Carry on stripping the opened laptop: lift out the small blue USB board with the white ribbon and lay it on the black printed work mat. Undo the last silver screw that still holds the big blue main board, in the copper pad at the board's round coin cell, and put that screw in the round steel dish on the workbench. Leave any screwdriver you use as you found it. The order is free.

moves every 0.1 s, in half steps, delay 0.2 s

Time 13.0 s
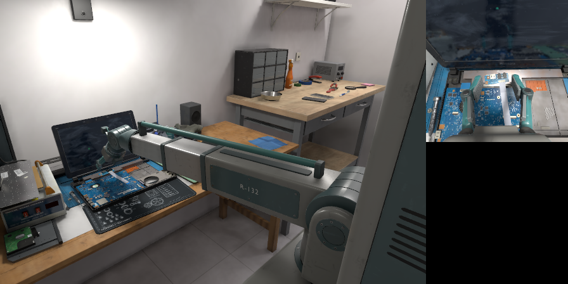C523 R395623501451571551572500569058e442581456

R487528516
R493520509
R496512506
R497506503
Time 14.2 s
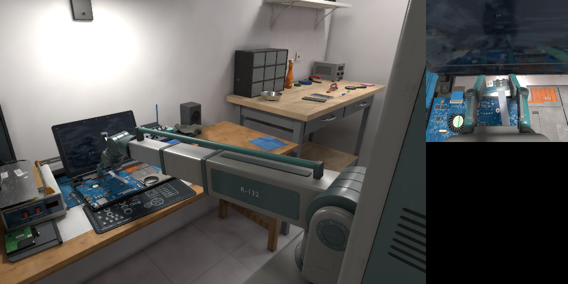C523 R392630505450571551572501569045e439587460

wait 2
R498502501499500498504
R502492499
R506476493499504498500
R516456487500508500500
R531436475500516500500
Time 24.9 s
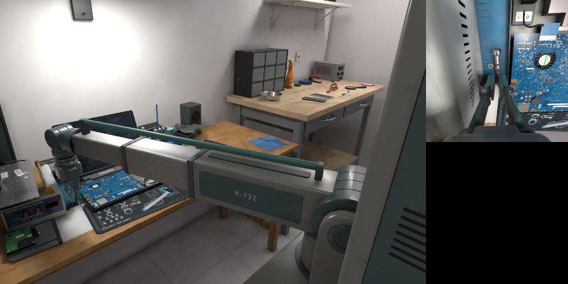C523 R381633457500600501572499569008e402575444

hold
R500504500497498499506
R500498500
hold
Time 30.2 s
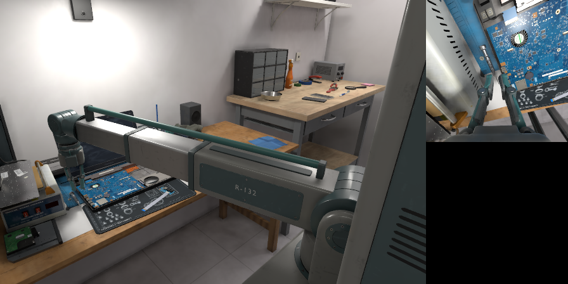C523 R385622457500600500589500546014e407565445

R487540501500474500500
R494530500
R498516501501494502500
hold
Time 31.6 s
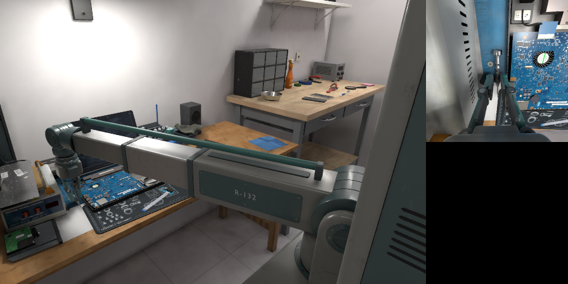C523 R381632457500600500573500569014e403574444

R501510497
R500508500
hold
R500502500
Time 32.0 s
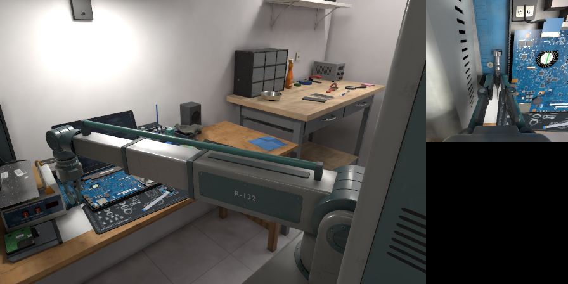C523 R381634456500600500573500568014e403576444

hold
hold
R500500500500500500495
hold
hold
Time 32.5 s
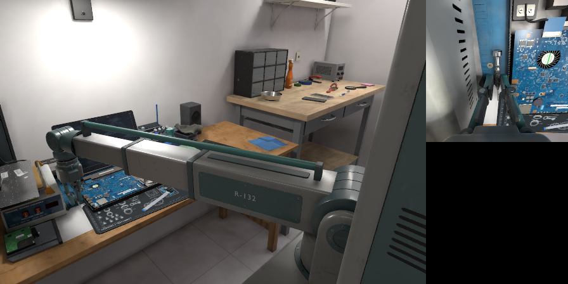C523 R381635456500600500573500568014e403577444

hold
hold
hold
R500498500
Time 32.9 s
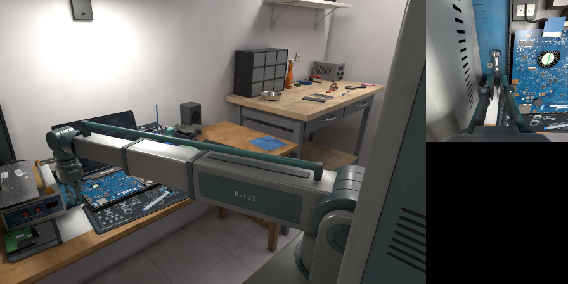C523 R381635457500600500573500568010e403577444

R500494500
R502482499
R502472499500502500500
R504460499500504500500
R504456500499506498500
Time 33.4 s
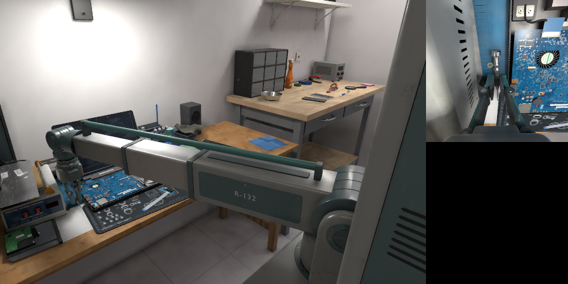C523 R381634456500600500573500568010e403576444

R504458500500506500500
R504466500
hold
hold
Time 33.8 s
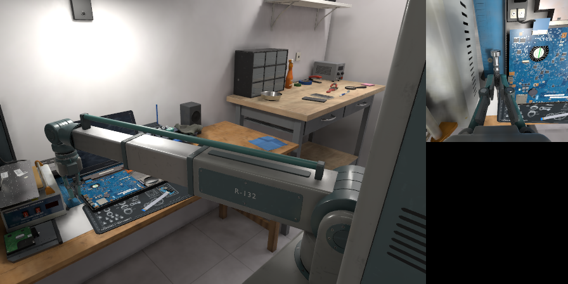C523 R382627456500600500575500566010e404570444

R500498500
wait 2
R504496500500512500500
R511490500500526500500
R522482502500550500500
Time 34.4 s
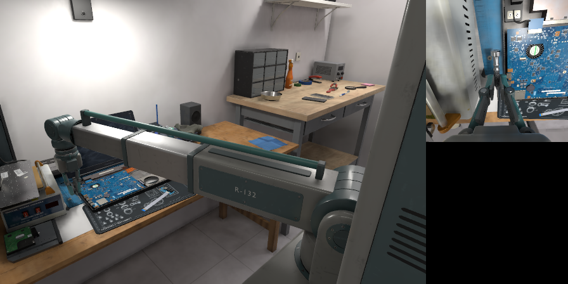C523 R382625456500600500575500566010e404568444

R531474503500574500500
R542464503500598500500
R551458504500616500500
R555456504500626500500
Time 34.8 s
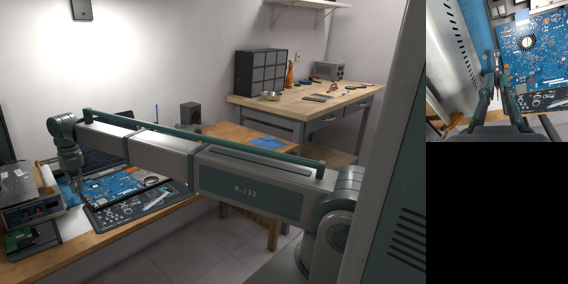C523 R385623457500600500588500547010e407566444

R555456504498630501500
R552456501498632501500
R549458500496630501500
R542466496493630503500
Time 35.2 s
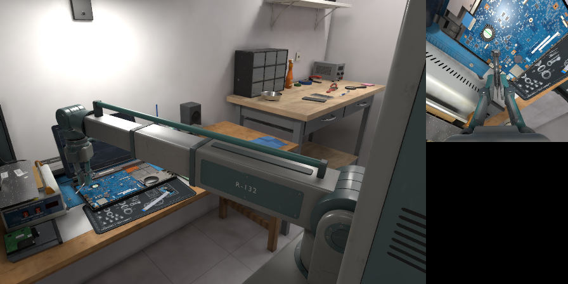C523 R393616457500600500598500482010e415560444

R532472494489628504500
R519478488483626507500
R510484483478624509500
R506488483473622508500
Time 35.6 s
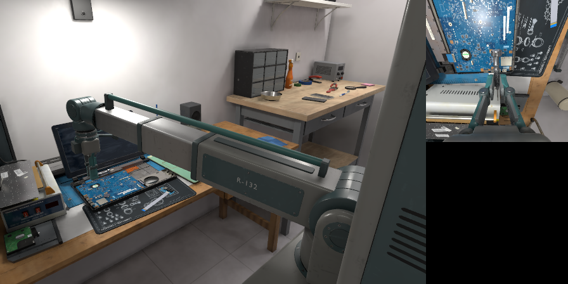C523 R401610457497600498562500421010e423555445

R505490481469620508500
R503490481465620505500
R503490480462620502500
R503490480458618497500
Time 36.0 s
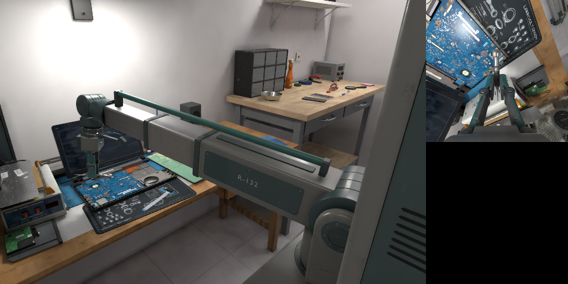C523 R402607454488599489498489401010e429553446

R503492480455616494500
R499496481450612494500
R492502480446608493500
R485512478441602493500
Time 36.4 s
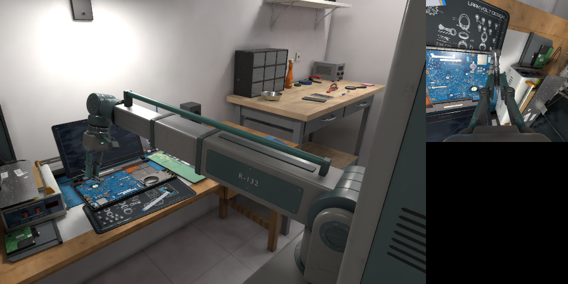C523 R403606451477595479438469428010e435554448

R479520478435596493500
R471526477431590493500
R470530478428586492500
R467532476425582489500
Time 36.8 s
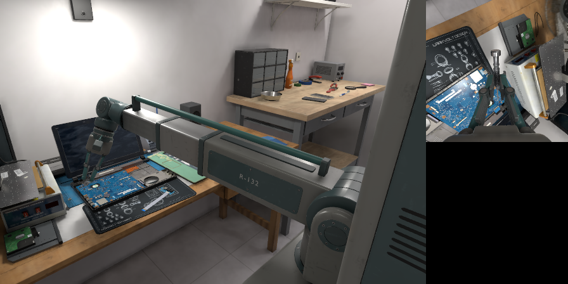C523 R401607447465587466410458486010e440559451

R468532478422576488500
R470530479423568485500
R473528481430556487500
R479520485444542488500
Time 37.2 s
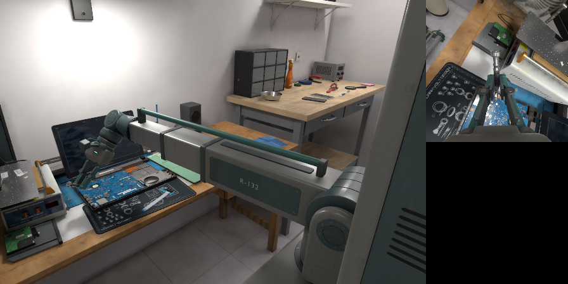C523 R396612444450573453415470544010e443570454

R486514491460528492500
R491508495
R497504499490506497500
R500502500497502499500
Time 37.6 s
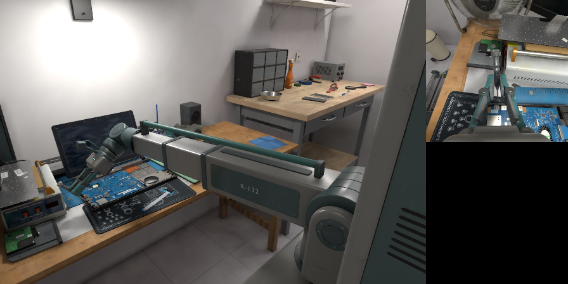C523 R392616441441559445430496571010e444580456

R500500500
hold
hold
R502504499
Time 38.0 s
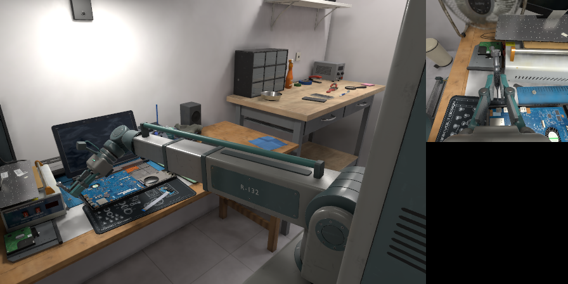C523 R391616441440557444432500573010e444582456

R503510501
R503522501
R503530503
R504532505502500499500
R507530508503500497500
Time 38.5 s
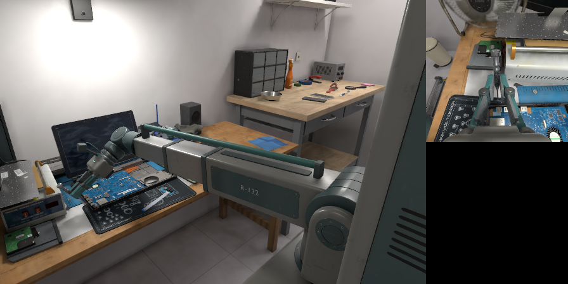C523 R392618441440557444432500573010e445583456

R510518509509500490500
R511508511517500483500
R511496511526500473500
R513492512533500463497
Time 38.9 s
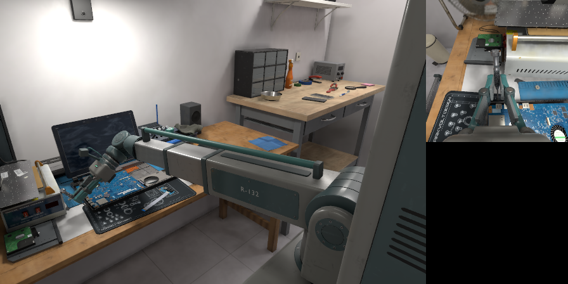C523 R393623442442560446432500573010e445586456

R513490510537500457507
R512490508541500456500
R511492511543500455500
R511494511543500455500
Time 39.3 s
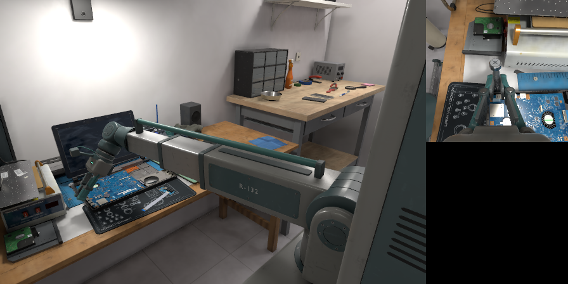C523 R395622443455579458432500573011e441577453

R511496513542500453500
R513498512540502454500
R513500510537500457500
R510500509535500463500
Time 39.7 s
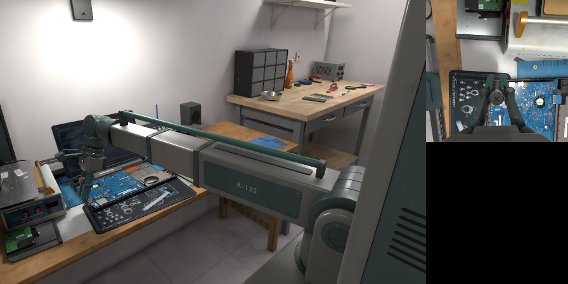C523 R396621445477595479432500573011e431568444

R507500508528500472500
R504502505518500480500
R503502503511500489500
hold
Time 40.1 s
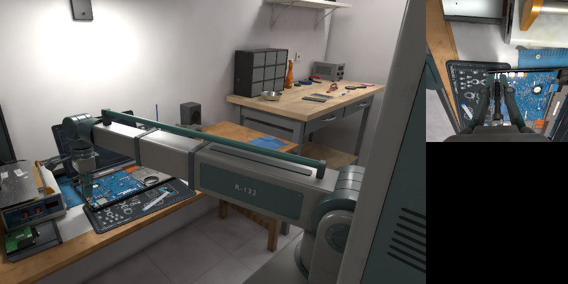C523 R398621447497600497432500573010e422565436

hold
R500500500
hold
hold
R501500497
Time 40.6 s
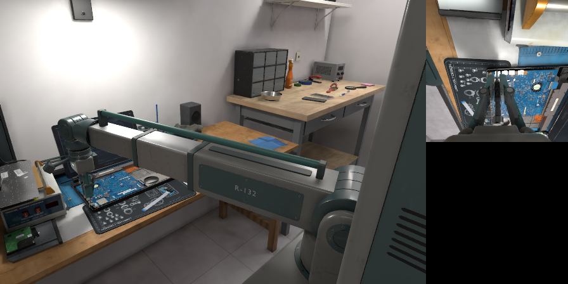C523 R398621447500600500432500573010e420565434

R502498495
R508498488497504503500
R514498481493506509500
R526498473486512519500
R537498468481518527500
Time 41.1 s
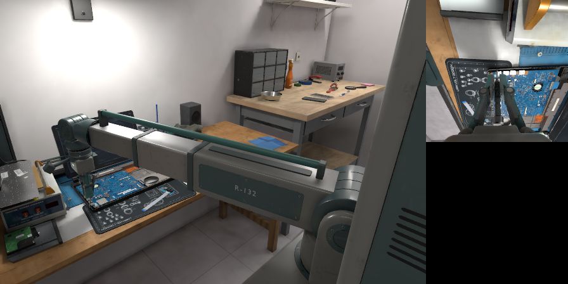C523 R399621446499600500433500574010e421565434

R543500468475524536500
R547504471473526541500
R544508476475526544500
R539510485477526546500
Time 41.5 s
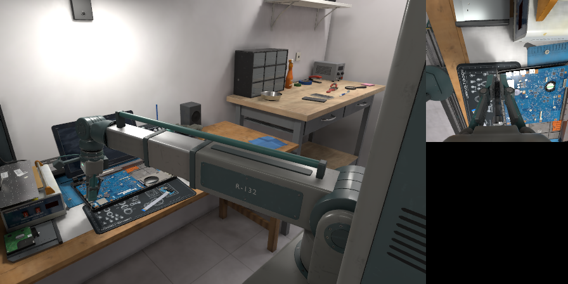C523 R405621441484598490441499580010e432565433

R533512491480526547500
R529516497481526549500
R529516502481526549500
R529516502481524549500
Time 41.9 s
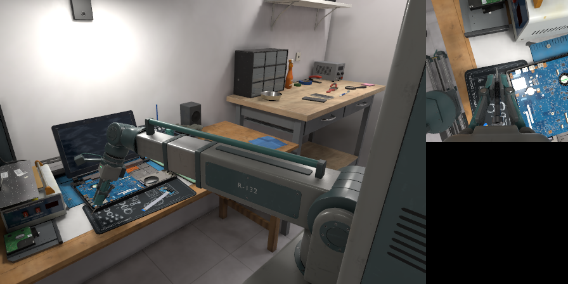C523 R411623438458589481454496589010e453571434

R527516502481522549500
R527518502480520547500
R524520501479518545500
R522522502481516540500
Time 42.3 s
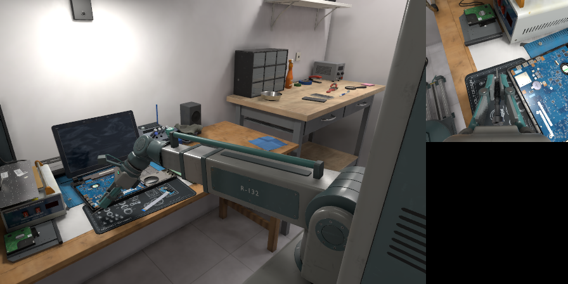C523 R415626439433571479467496594010e470581434

R518524502485512534500
R513524501491510527500
R509524501495506519500
R507524502496504512500
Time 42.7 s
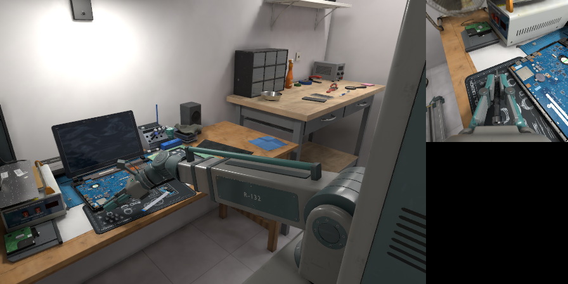C523 R419629439417552479475500597010e482593433

R503522501
R500520500
R500516500
R500516500
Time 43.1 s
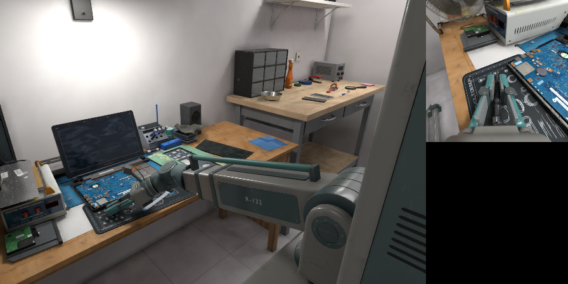C523 R420633439413546480478500598010e486600433

R500514500
R500514500
hold
hold
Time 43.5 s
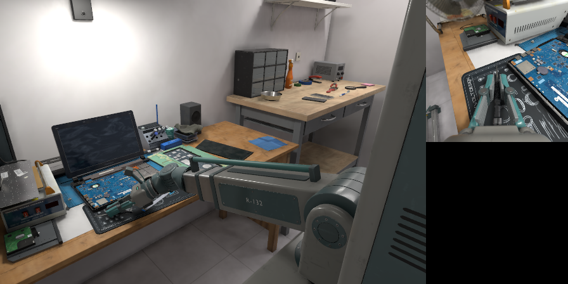C523 R420634439413544480478500598011e486602433

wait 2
R499506498501500497510
R500502500501500497505
R500500500
hold
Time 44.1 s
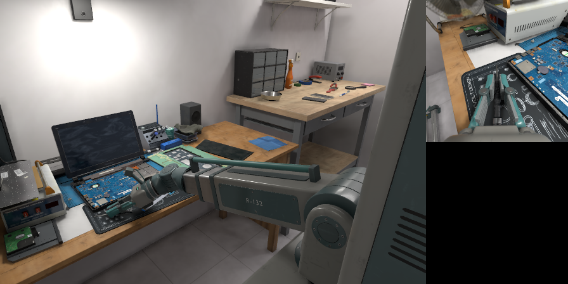C523 R420634439413544480478500598010e486602433

R499498498500500494500
R497498499502500488500
R497500499505500479500
R497500499506500472500
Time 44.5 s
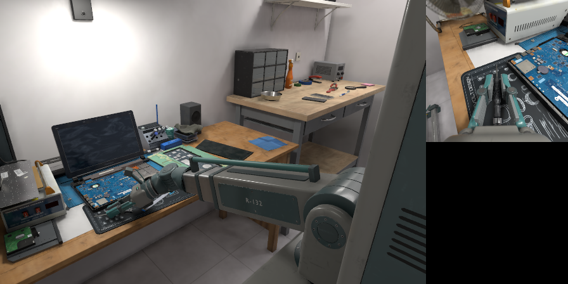C523 R420634439413546481478500598015e486601433

R497498499509500462500
R497498499510500455500
R496498500511500451500
R496500500512500448500
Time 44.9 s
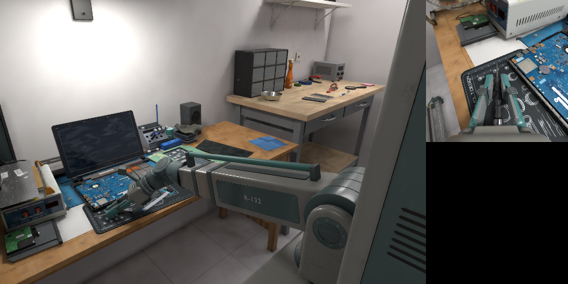C523 R419634439420558482478500598015e482596432

R496500501512500448500
R498502501512500448500
R498502501511500451500
R498502501509500458500
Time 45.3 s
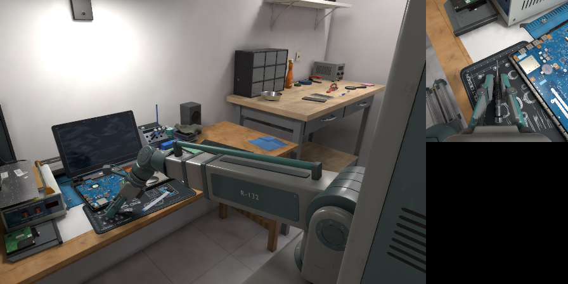C523 R419634439440579486478500597015e472586430

R498502501506500467500
R500500500505500479500
R500500500504500488500
hold
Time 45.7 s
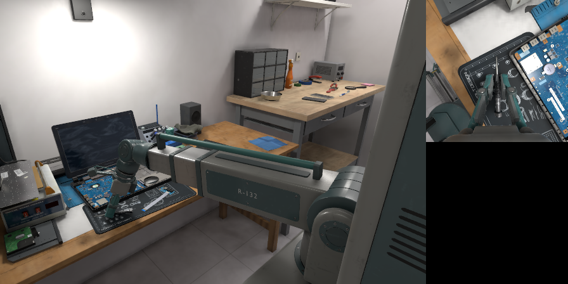C523 R418634439461592491478500598015e460580429

hold
hold
hold
R500500500500500500494
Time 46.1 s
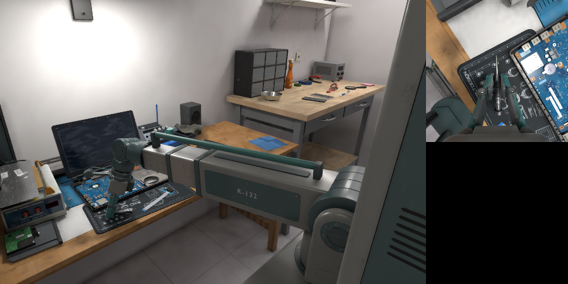C523 R418634439467594493478500598015e458579428

hold
hold
R500500500500500500497
hold
hold
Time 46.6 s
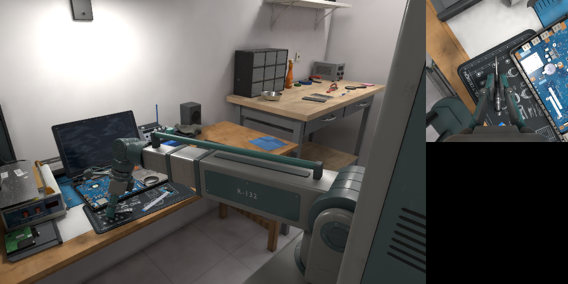C523 R418634439467594493478500598010e458579428

R500498500
R500496500
R505490502499506496500
R512484508498512490500
R526478516499524481500
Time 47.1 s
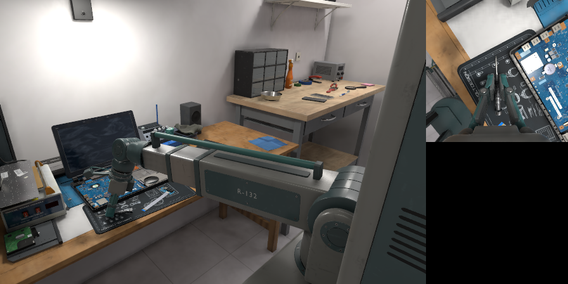C523 R418634439467594493478500598010e458579428

R536476525499534470500
R546476534498546462500
R548478541498556456500
R546482544495560450500
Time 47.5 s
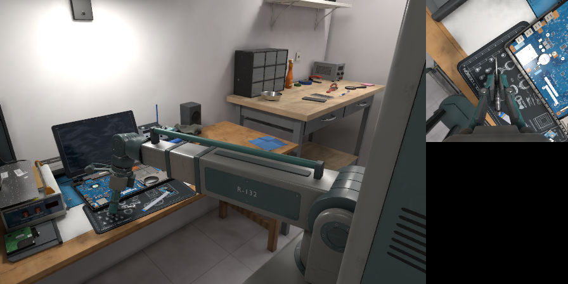C523 R421631441474596495488502599010e457575429

R537486545493558449500
R526490544492552452500
R514492542493544460500
R504494533495532470500
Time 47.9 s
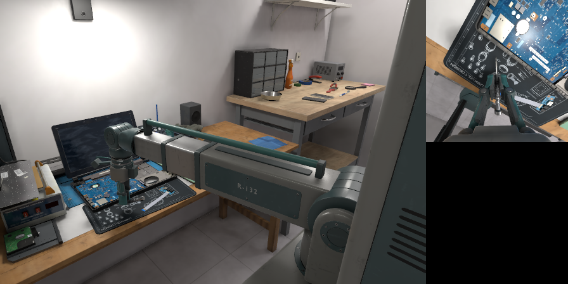C523 R429628448499600497520503598010e450571434

R497494525497520482500
R491492516500510494500
R487488511501504504500
R484486508504502509500
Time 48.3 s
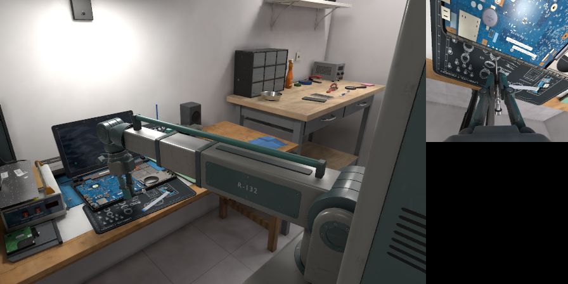C523 R430627453517598492541500591010e441571443

R480484510507500512500
R477486511508500514500
R475486512508500516507
R475488514508500516500
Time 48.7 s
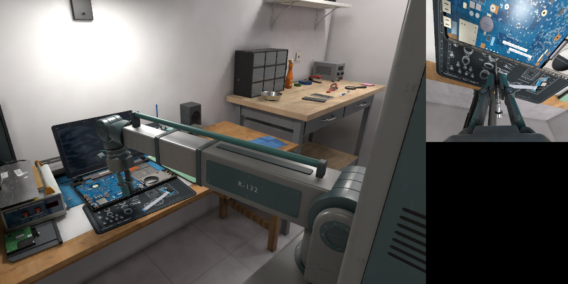C523 R429625455514599493543500590010e440569444

R475490514508500516500
R478492511507500512500
R480494508507500512500
R485496506
